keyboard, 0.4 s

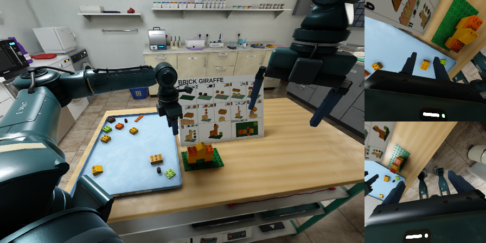R 218 167 265, 0 100 0, 84 0 -54, 110. L -36 347 430, 7 100 3, 41 0 -91, 43. Base. Camera 482, 0 59 81, 100 0 0

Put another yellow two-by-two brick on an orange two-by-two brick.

L> a75 f17 w44 i2 q11 l2
